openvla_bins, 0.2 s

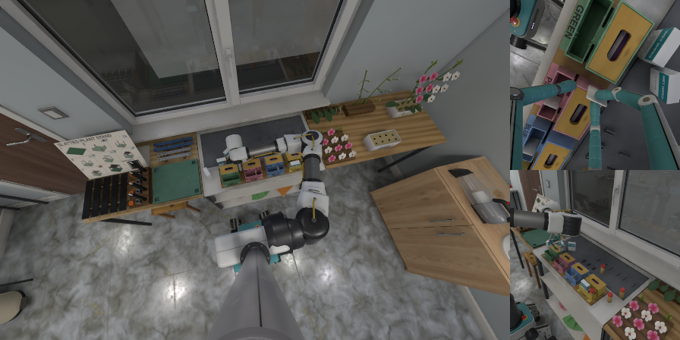R -100 -43 1122, 1 30 95, -21 -93 30, 22, tips 0 -38 199, 5 3 199, -7 4 199. Base. Camera 1929, 0 -36 -93

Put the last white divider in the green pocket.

111 152 121 131 128 129 32 128 128 128 128 128 128 128 128 128 128 128 128
